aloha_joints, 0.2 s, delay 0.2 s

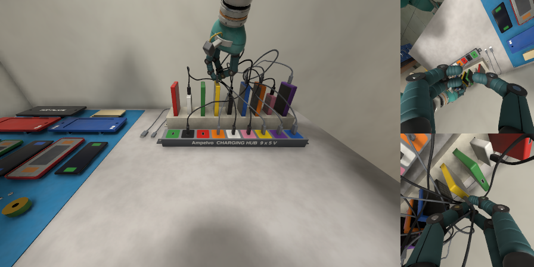R joints 87 35 -67 76 58 -73 9, 651 -61 179, 53 5 -85, 51 78 37, 0, tips 0 -4 143, 12 9 147, -12 -9 140. L joints 92 61 -46 90 108 -104 -74, 470 173 367, 1 -27 -96, 64 74 -20, 15, tips 0 17 129, 12 -16 131, -12 -15 131. Torso joints 483. Base. Head 0 33. Camera 197 0 258, 84 0 -54, 0 -100 0
[1.614, 1.069, -0.801, 1.569, 1.882, -1.820, -1.294, 0.12, 0.000, 0.017, 0.129, 0.012, -0.016, 0.131, -0.012, -0.015, 0.131, 1.524, 0.615, -1.164, 1.327, 1.018, -1.272, 0.162, 0.00, 0.000, -0.004, 0.143, 0.012, 0.009, 0.147, -0.012, -0.009, 0.140, 0.483, 0.000, 0.000, 0.000, -0.001, 0.576]

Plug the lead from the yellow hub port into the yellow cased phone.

[1.611, 1.068, -0.803, 1.567, 1.881, -1.819, -1.295, 0.13, 0.000, 0.017, 0.130, 0.012, -0.016, 0.131, -0.012, -0.016, 0.130, 1.525, 0.613, -1.165, 1.331, 1.013, -1.273, 0.167, 0.33, 0.000, -0.032, 0.145, 0.012, 0.031, 0.147, -0.012, 0.031, 0.147, 0.483, 0.000, 0.000, 0.000, -0.002, 0.575]
